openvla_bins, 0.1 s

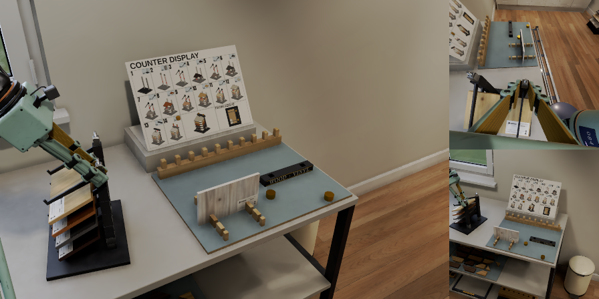R -299 54 963, 54 60 59, 30 51 -80, 22. Base. Camera 809, 2 -85 -53

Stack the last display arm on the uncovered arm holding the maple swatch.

128 128 128 128 128 128 53 128 128 128
